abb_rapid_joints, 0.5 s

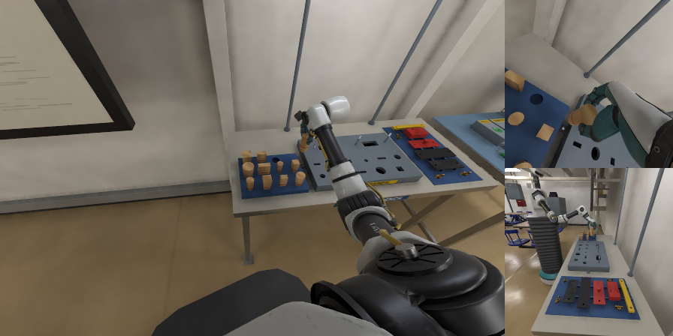R joints 29 35 84 25 -78 12, 552 -486 151, 0 0 -100, 96 -29 0, 36, tips 14 21 124, 24 71 125, 6 72 125, -10 42 56, -22 41 51. Torso joints 448. Base. Head -23 49. Camera 64 -36 672, 61 -25 -75, -39 -92 0
MoveAbsJ [28.9,34.6,84.0,24.5,-77.5,12.1], vmax, fine, tool0;
g_MoveTo 35.8;
Set_thumb [14.5,20.6,124.3];
Set_index [23.8,70.7,125.0];
Set_middle [6.3,72.1,125.4];
Set_ring [-10.3,42.0,56.3];
Set_little [-21.7,41.1,51.1];
Set_torso [448.4];
Set_base [0.0,0.0,0.0];
Set_head [-22.8,48.7];

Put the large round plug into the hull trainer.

MoveAbsJ [18.5,53.3,77.7,45.9,-64.0,7.5], vmax, fine, tool0;
g_MoveTo 21.1;
Set_thumb [15.4,37.8,120.9];
Set_index [22.7,62.3,123.1];
Set_middle [6.0,63.2,122.1];
Set_ring [-10.5,42.2,56.2];
Set_little [-21.0,40.3,51.6];
Set_base [0.0,0.1,0.0];
Set_head [-22.7,48.7];
